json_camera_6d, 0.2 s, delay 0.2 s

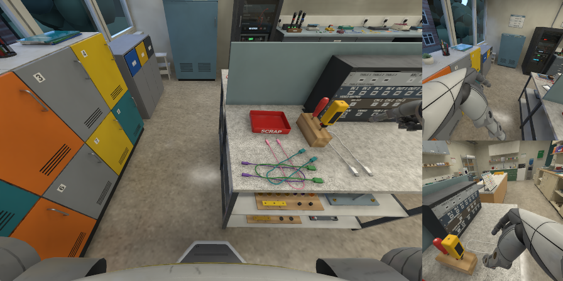R 523 -65 422, 1 6 100, 100 3 -1, 33, tips 13 16 134, 16 85 135, 7 47 80, -11 43 71. L -421 -184 224, 55 28 78, 50 64 -58, 74, tips 9 10 133, 17 -112 134, 6 -47 80, -11 -43 72. Base. Head 0 48. Camera 1411, 0 -67 -74
{"right": {"position": [0.523, -0.065, 0.422], "rotation": [0.035, -0.998, 0.061, 0.999, 0.034, -0.014], "gripper": 0.033, "thumb": [0.013, 0.016, 0.134], "index": [0.016, 0.085, 0.135], "middle": [0.007, 0.047, 0.080], "ring": [-0.011, 0.043, 0.071]}, "left": {"position": [-0.421, -0.184, 0.224], "rotation": [0.664, -0.716, -0.216, 0.502, 0.640, -0.582], "gripper": 0.074, "thumb": [0.009, 0.010, 0.133], "index": [0.017, -0.112, 0.134], "middle": [0.006, -0.047, 0.080], "ring": [-0.011, -0.043, 0.072]}, "base": [0.000, 0.000, 0.000], "head": [0.001, 0.836]}

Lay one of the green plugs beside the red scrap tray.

{"right": {"position": [0.478, -0.005, 0.467], "rotation": [0.437, -0.899, -0.001, 0.838, 0.407, -0.364], "gripper": 0.022, "thumb": [0.014, 0.023, 0.134], "index": [0.016, 0.076, 0.135], "middle": [0.006, 0.047, 0.080], "ring": [-0.011, 0.043, 0.071]}, "left": {"position": [-0.422, -0.185, 0.225], "rotation": [0.663, -0.716, -0.216, 0.501, 0.640, -0.582], "gripper": 0.074, "thumb": [0.009, 0.010, 0.133], "index": [0.017, -0.112, 0.135], "middle": [0.006, -0.047, 0.080], "ring": [-0.011, -0.043, 0.072]}, "base": [0.000, 0.000, 0.000], "head": [0.001, 0.833]}
